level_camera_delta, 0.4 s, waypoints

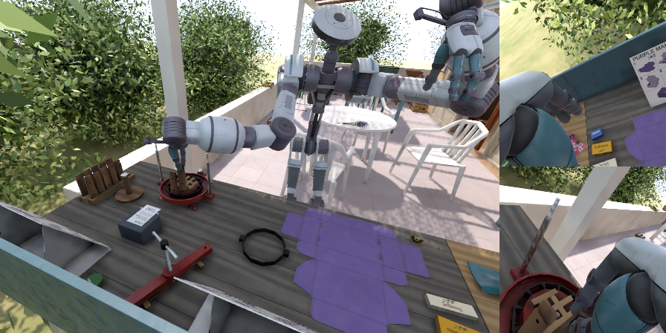R -298 510 894, -2 100 9, -15 -9 98, 3, tips 22 45 153, 30 68 154, 6 69 154. L 548 109 668, 0 100 0, 13 0 99, 119, tips 21 14 152, 30 -130 154, 6 -130 154. Base. Camera 743, 2 49 87, 100 -4 0

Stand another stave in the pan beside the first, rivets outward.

R492515504497504495497t501514496i499490496m500495498 L500500500 B500500500
